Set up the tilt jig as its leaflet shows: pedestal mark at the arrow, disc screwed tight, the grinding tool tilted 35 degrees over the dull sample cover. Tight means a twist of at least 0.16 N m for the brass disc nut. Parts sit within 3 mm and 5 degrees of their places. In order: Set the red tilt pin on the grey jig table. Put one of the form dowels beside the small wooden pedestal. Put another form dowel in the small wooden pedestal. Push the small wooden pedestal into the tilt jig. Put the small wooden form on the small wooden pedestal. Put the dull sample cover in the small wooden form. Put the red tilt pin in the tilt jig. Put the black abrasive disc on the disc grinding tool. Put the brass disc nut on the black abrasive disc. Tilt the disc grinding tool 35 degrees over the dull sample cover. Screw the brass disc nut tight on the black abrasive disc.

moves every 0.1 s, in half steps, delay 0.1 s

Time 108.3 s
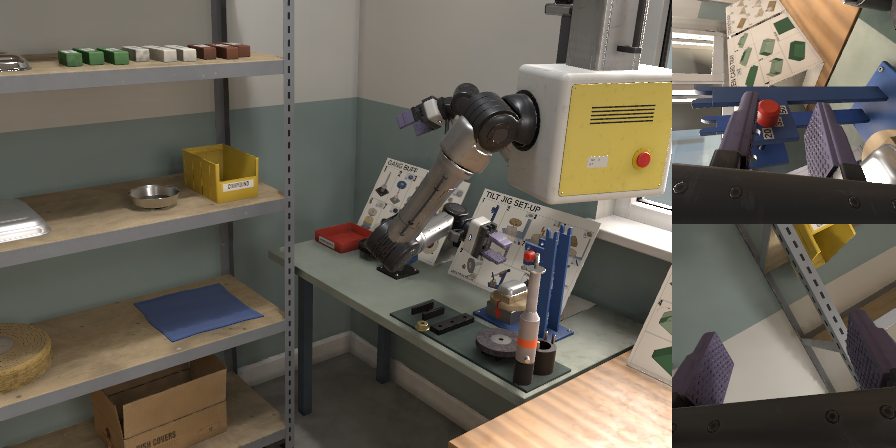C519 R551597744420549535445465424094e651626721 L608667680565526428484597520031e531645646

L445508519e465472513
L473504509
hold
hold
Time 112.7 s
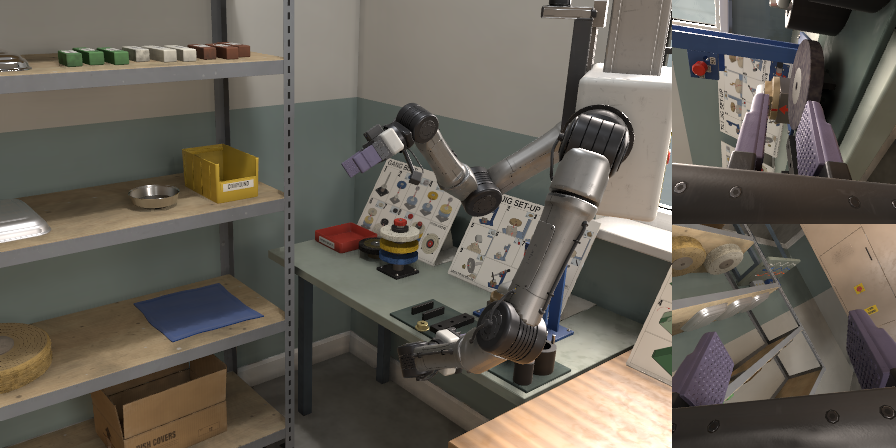C519 R510597624421549463521465409094e593626684 L589708627585503553497600500026e586656550

L505540538502482494500
L501520520
L501506508
hold
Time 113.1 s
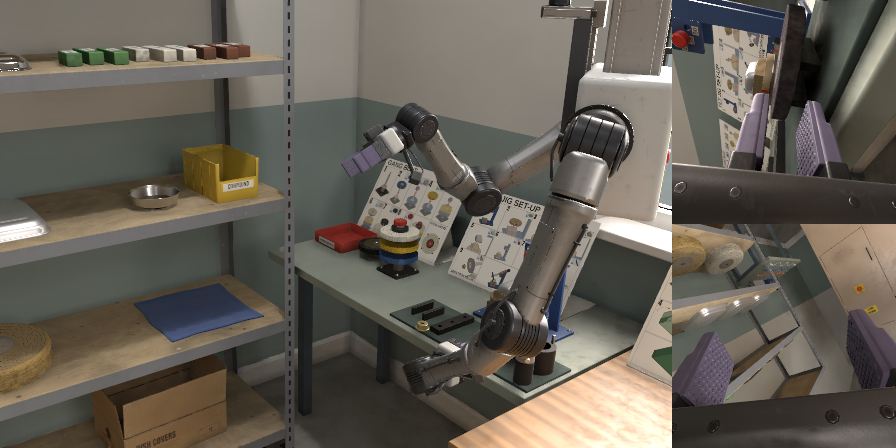C519 R510597624421549463521465409094e593626684 L590713632580500560500600500026e589658557

hold
hold
hold
L500500498
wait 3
L513500509
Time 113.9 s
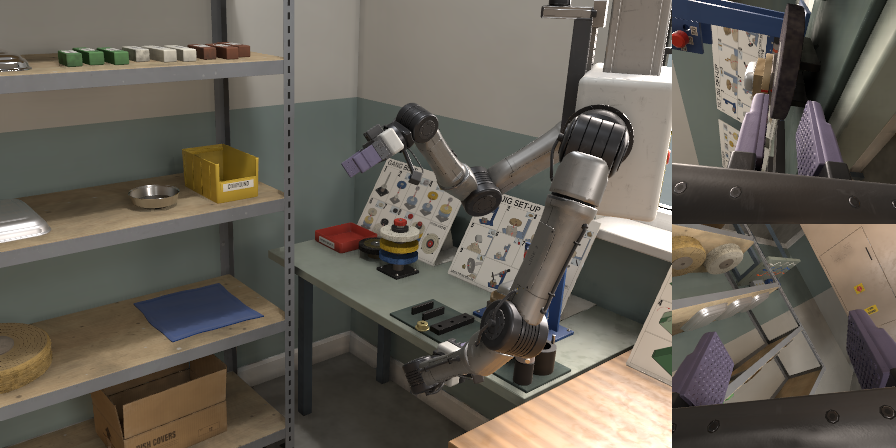C519 R510597624421549463521465409094e593626684 L590713632580500560500600500026e589658556

L528500520
L534500524
L530500522
L523498518e506502504
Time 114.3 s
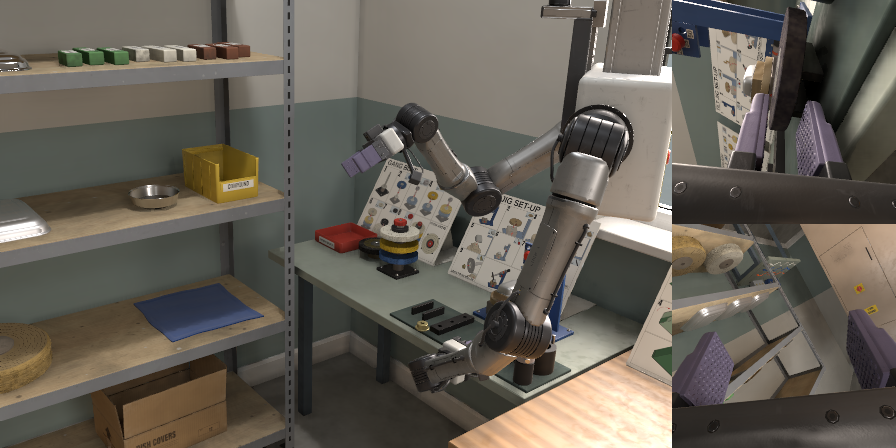C519 R510597624421549463521465409094e593626684 L595713636580500560500600500026e592659557

L521498517
L513500509
L506502504
hold
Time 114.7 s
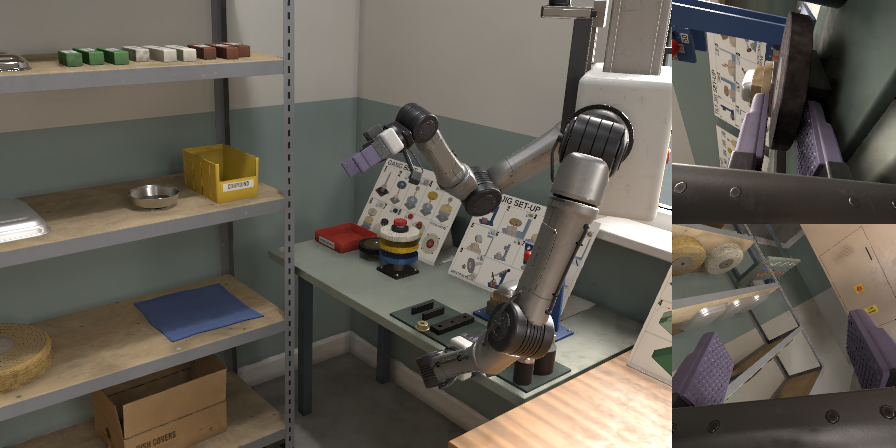C519 R510597624421549463521465409094e593626684 L599713638580500560500600500026e593659558

L500500500500498500474
hold
hold
hold
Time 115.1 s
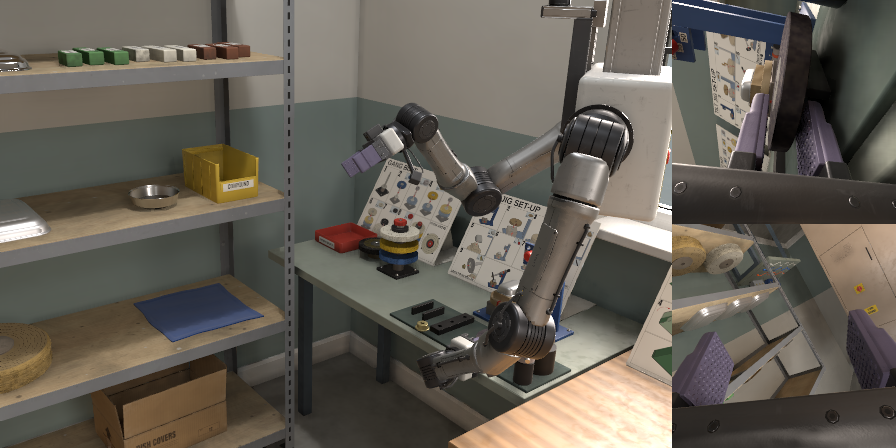C519 R510597624421549463521465409094e593626684 L599713638580500560500600500018e593659558

hold
hold
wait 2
L498478500
L496454498
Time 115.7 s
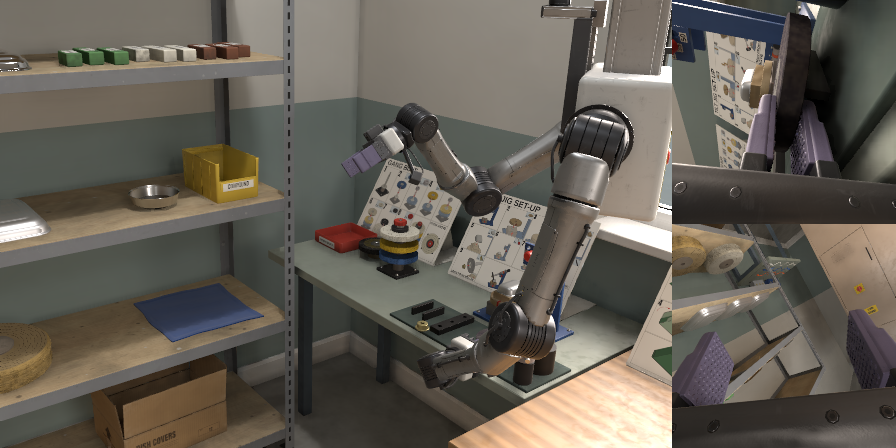C519 R510597624421549463521465409094e593626684 L599713638580500560500600500016e593659556

L487434491502502498500
L477424488502502498500
L467412484
L462404479500502500500e468474444
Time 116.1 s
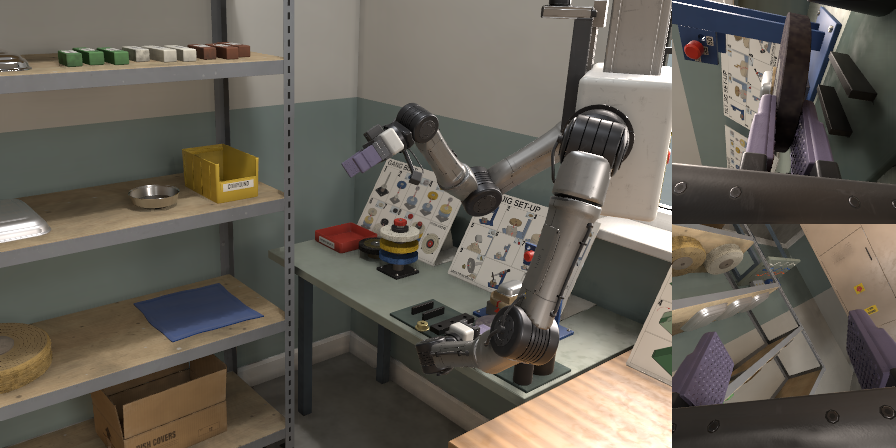C519 R510597624421549463521465409094e593626684 L596699637580500560500600500016e591656546

L460398475500504498500e462470445
L462394475502504498500e464468450
L466394476502504498500
L472394478502504498500
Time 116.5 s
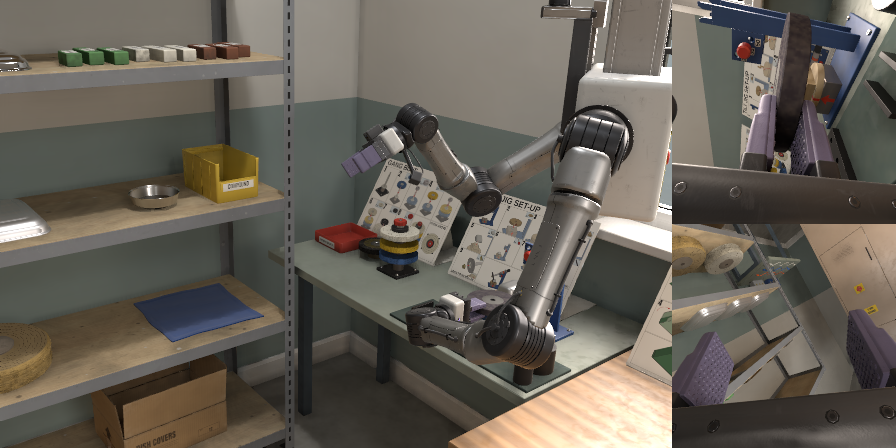C519 R510597624421549463521465409094e593626684 L588677632581500558500600500016e583649535

L476392476502504498500
L480390473502504500500
L486390473500506500500
L494394472500506498500
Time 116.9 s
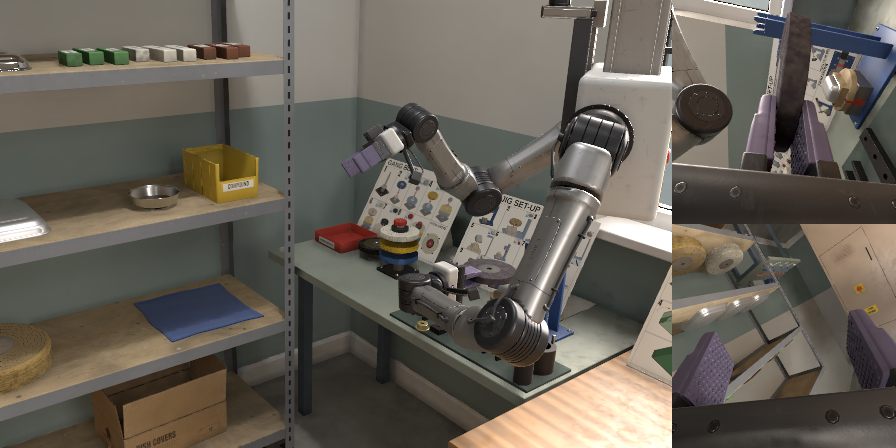C519 R510597624421549463521465409094e593626684 L583655626583501556499600500016e578642526

L506394468502506498500
L519398461502506498500e481458455
L541416451502508500500
L560442444500510500500
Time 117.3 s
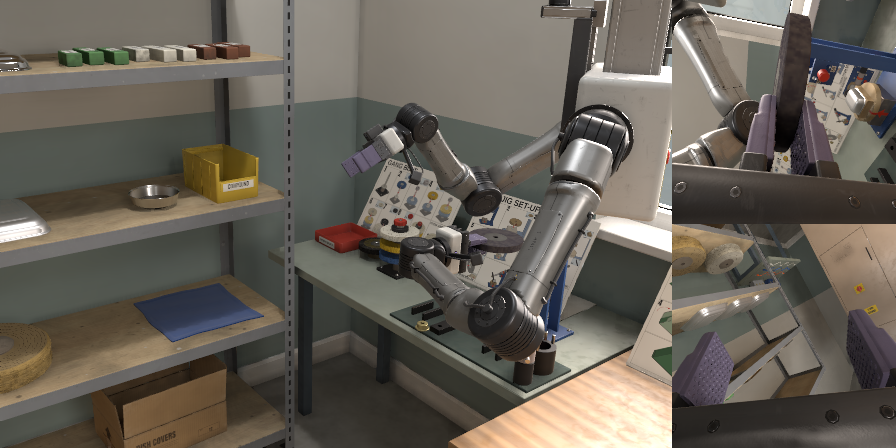C519 R510597624421549463521465409094e593626684 L586633619586501552499600500016e574633517

L574486445500510498500
L577524452500508498500
L560540466502506498500
L541536479
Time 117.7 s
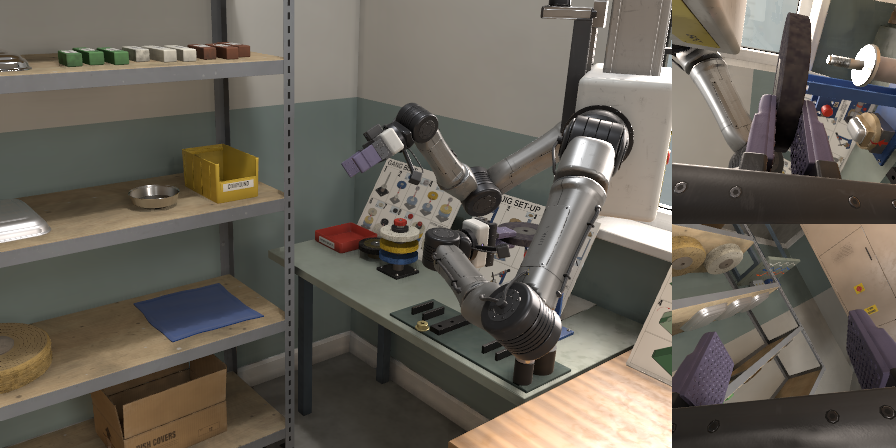C519 R510597624421549463521465409094e593626684 L601632608589500546500600500016e581629507

L517522491
L506508498
hold
hold
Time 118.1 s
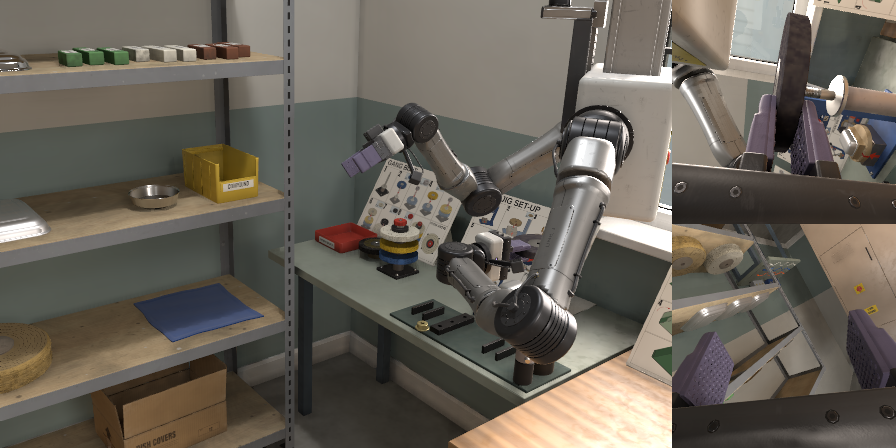C519 R510597624421549463521465409094e593626684 L604636606589500546500600500016e583629506

L500500500
L498504500502500498500
L498508500
L498510502502502498500
L500512500
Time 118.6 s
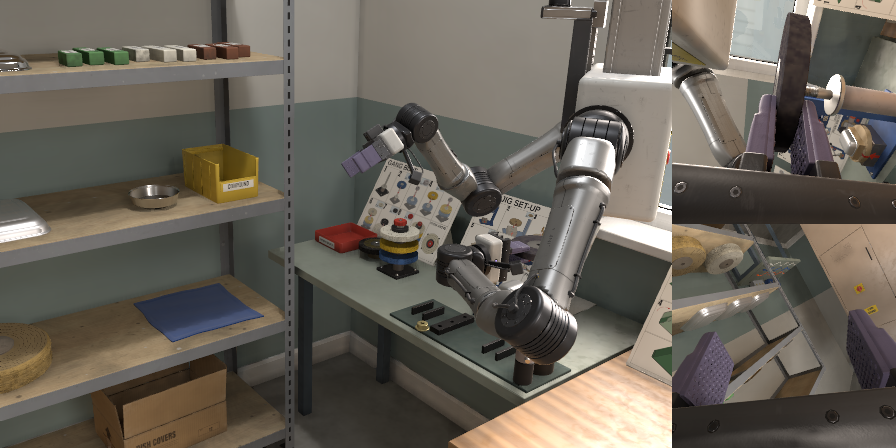C519 R510597624421549463521465409094e593626684 L604637606589499545501600501016e583630507

L500512500
L500512500
L500510500
L500510500
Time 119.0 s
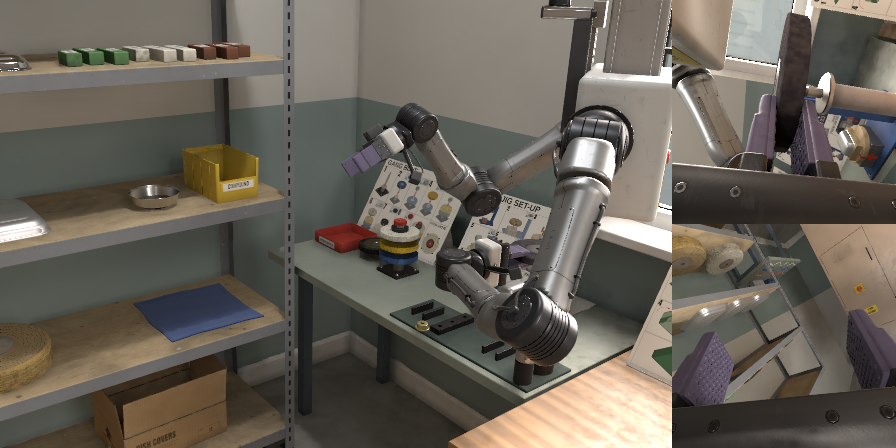C519 R510597624421549463521465409094e593626684 L604640606589499545501600501016e584631507

L500512500
L500512500
L500510500
L500510500
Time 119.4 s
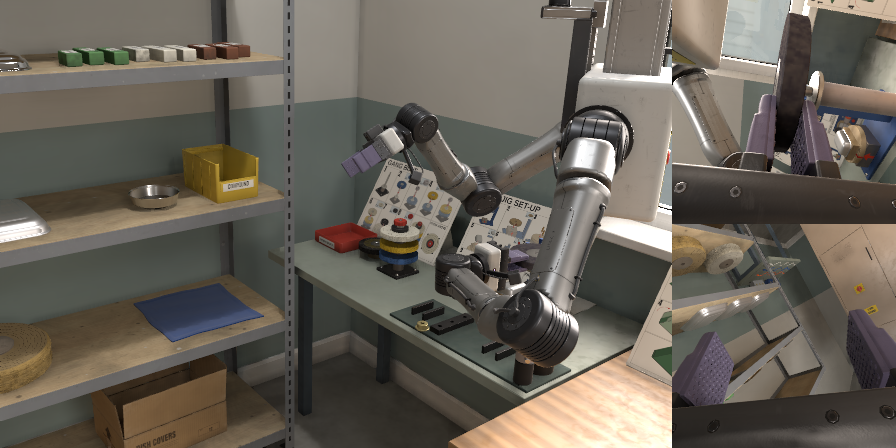C519 R510597624421549463521465409094e593626684 L604642606589499545501600501016e584632508

L500512500
L500500500
hold
hold
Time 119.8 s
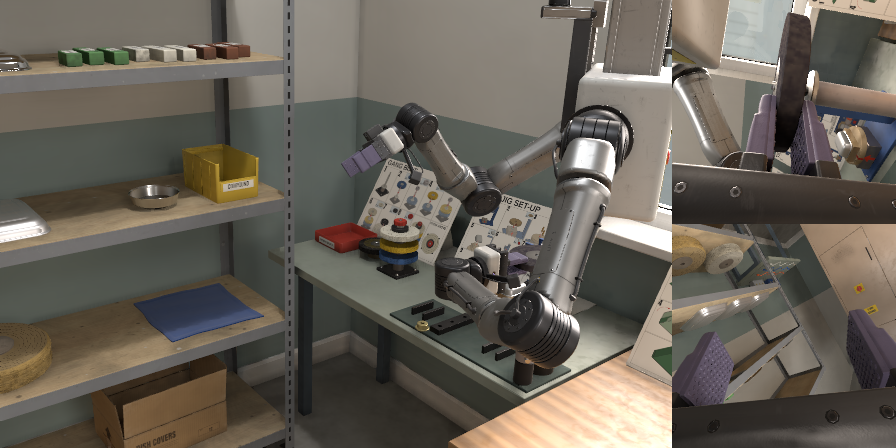C519 R510597624421549463521465409094e593626684 L604643606589498545501600502016e585632508

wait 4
L500498500
L498498500
hold
L498504502
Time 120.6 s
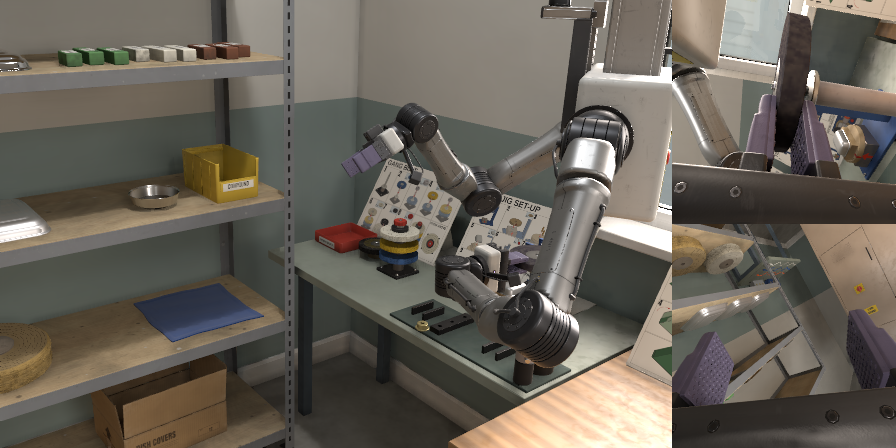C519 R510597624421549463521465409094e593626684 L604643606589499545501600501016e584632508

L500510502
L500512500
L500510500
L500510500
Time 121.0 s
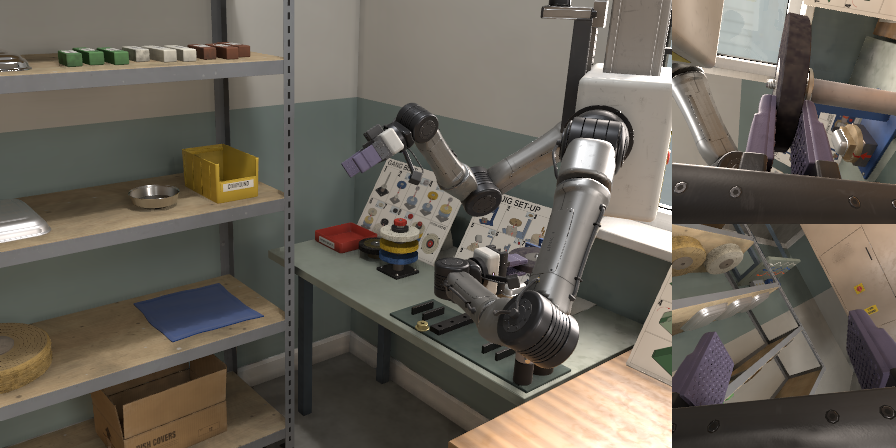C519 R510597624421549463521465409094e593626684 L604645607589499545501600501016e585633508

L500512500
L500512500
hold
L500500500
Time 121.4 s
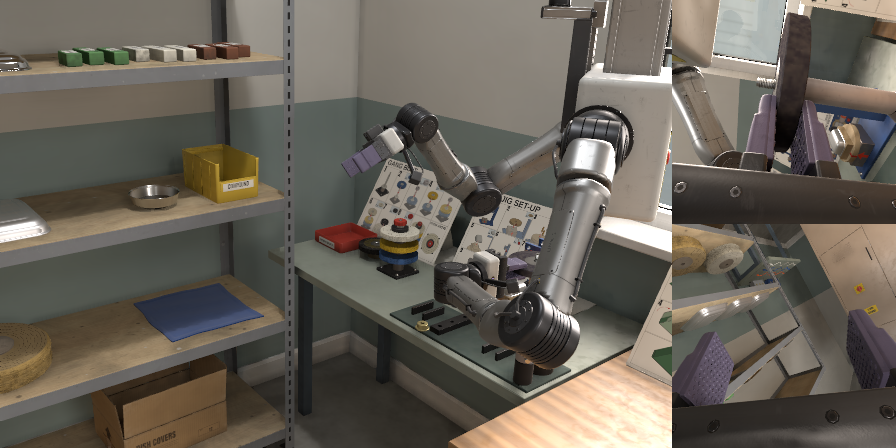C519 R510597624421549463521465409094e593626684 L604646607589498545501600501016e585633509

hold
hold
L500500500
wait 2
L500500500500500500516
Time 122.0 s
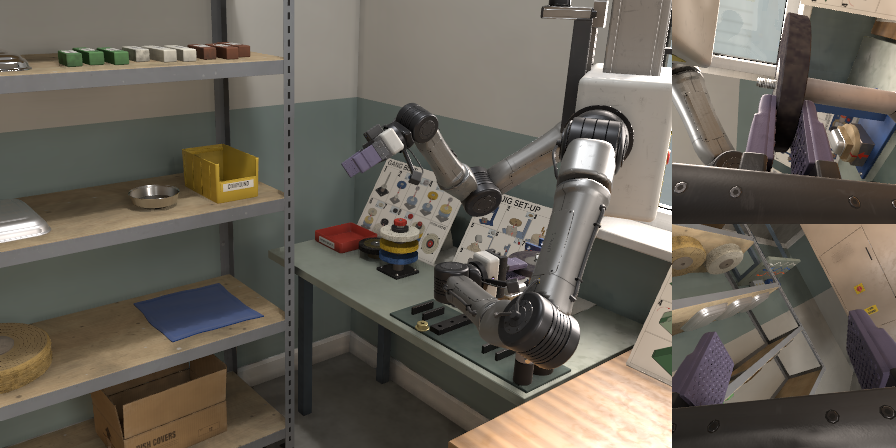C519 R510597624421549463521465409094e593626684 L604646607589499545501600501016e585633509

hold
hold
hold
hold
hold
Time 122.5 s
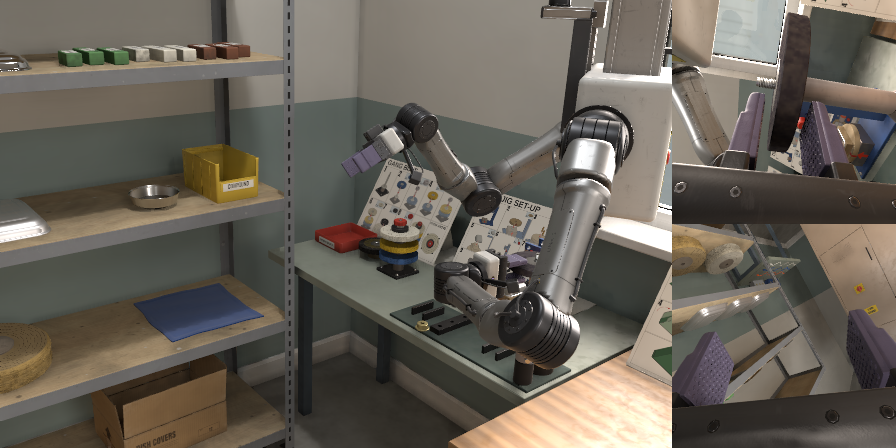C519 R510597624421549463521465409094e593626684 L604646607589499545501600501032e585633509

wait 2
R507514508510494499460 L477500490
R515530515520488501460 L456502477502498500500
R520540521528484500460 L456510473510492505500
R522542521532482498460 L474516474519486511500
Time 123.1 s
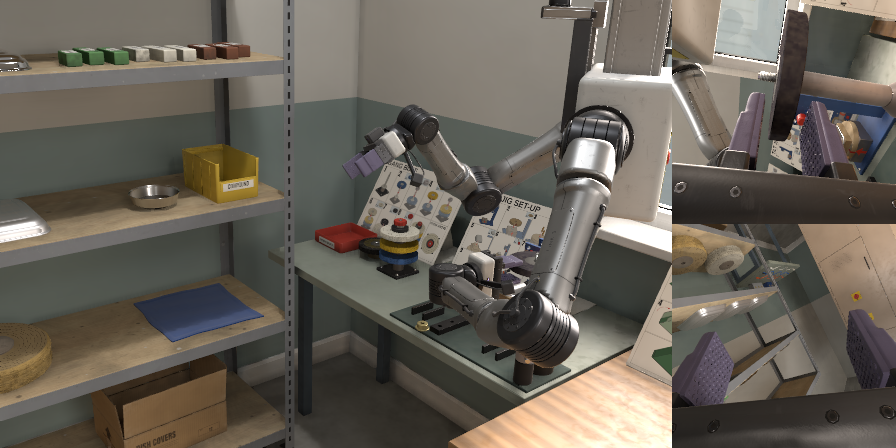C519 R511601626423552464526474407086e594627689 L598647604589499546500600503032e584631506

R522542521534480498464 L490522479523482514500
R522540521534478500500 L497524482525480518500
R522538521532478500500 L503524484528480520500
R522540523532478498500 L507522485526478520500
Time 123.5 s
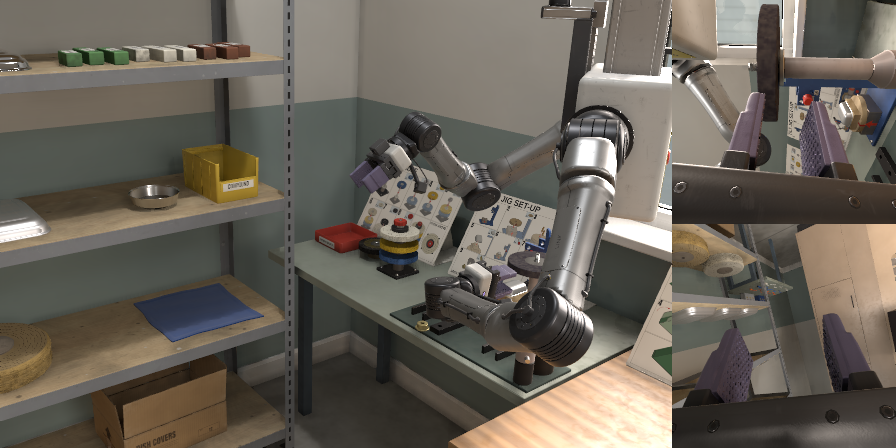C519 R516609631428561466540497408050e595626698 L596651599582500557487597519032e591628501

R522542523532476496500 L509522487526478520500
R524542522530476496500 L509522487524480522500
R524542524530474498500 L511522489524480522500
R526546526530474498500 L513520491524480522500
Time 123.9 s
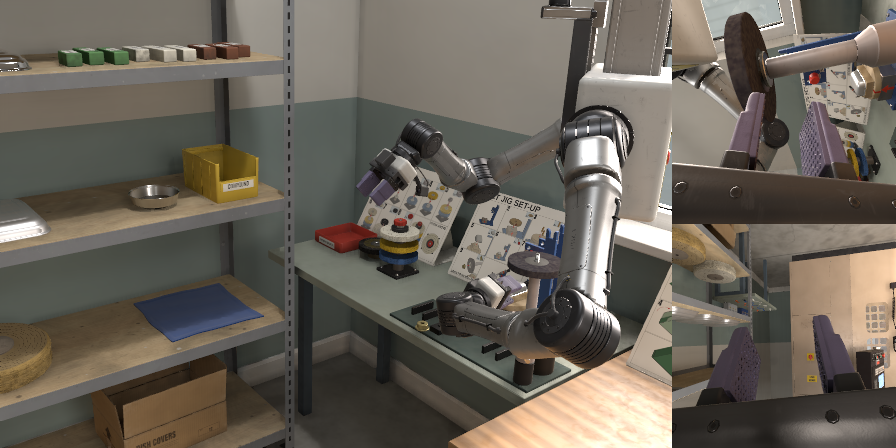C519 R521618635435569469555515418045e597624707 L597656596573500569468589533032e600626496

R526548526528474496500 L516518495522480523500
R526548526528474496500 L516518497520480525522
R526548526528472496500 L516514499520480527500
R528550526528472496500 L516512501520478527500
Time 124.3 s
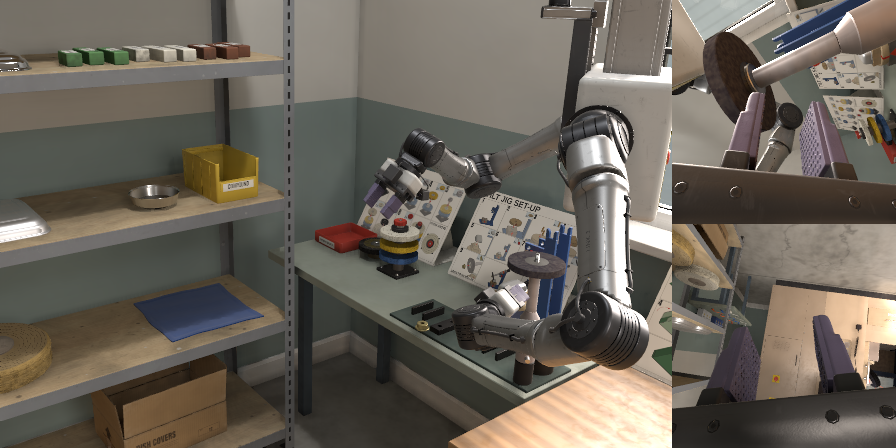C519 R526628641442576473570530435045e600623714 L600660595562501579448576540032e610625494

R528552528526472494500 L518510505518478527500
R528552528526470494500 L521508507516480527500
R528552528524470494500 L519504509516480529500
R528552528524470494500 L519502509516480529500e554498500
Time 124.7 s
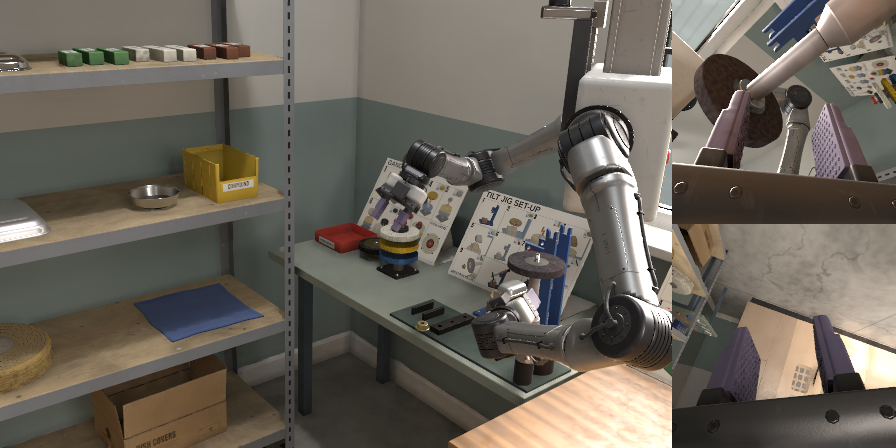C519 R532639647450583476583538458045e603622721 L604662596549501587429558539054e622626493

R530554528524470494500 L519502511514480529500
R528554528522468494500 L517502513512480529500
R528556530522468492500 L515502515512480531500
R528554530520468493500 L515502517510480531500
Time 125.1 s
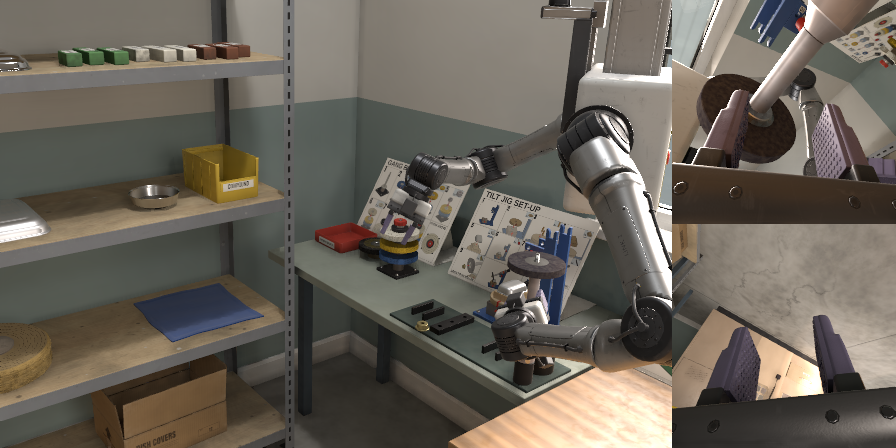C519 R538650653458589480591539484045e607621727 L608662599535501594413537532054e635626495

R528554528520468493500 L513500517508480529500
R528556526520468493500 L513498517508480529500
R528556526518468493500 L513498517508482529500
R528556526518466493500 L513498517508482528500
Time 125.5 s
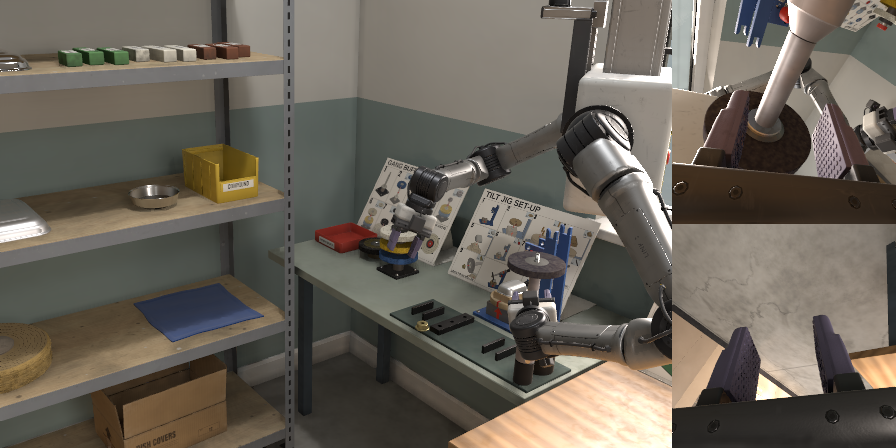C519 R544662659467593484593535512045e610620731 L611662602521501598403515521054e648626500

R528556528517466491500 L509498513506486522500
R526554524515466491500 L505498510503492514500
R524554522513468491500 L500500504502496506500
R524554522513468491500
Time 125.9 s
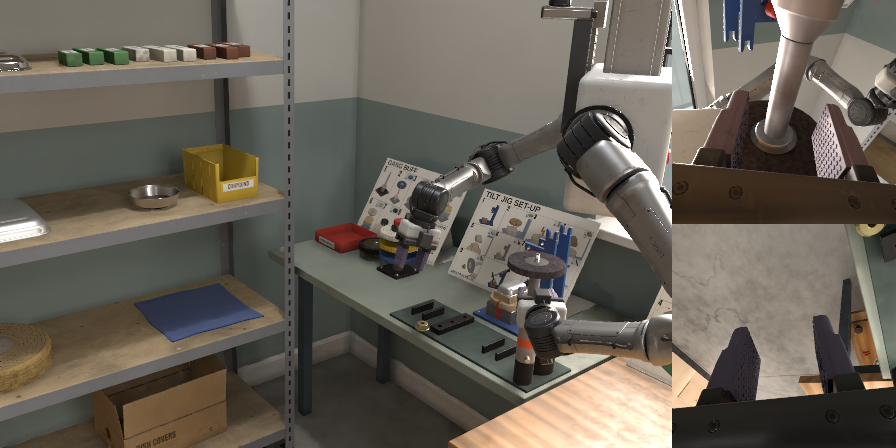C519 R549674664476596488589526538045e612619733 L612662605513500599401500513054e655627503

R524556524513466491500 L502500500
R524554522511466489500
R522552521511466489500
R520552521511466489500
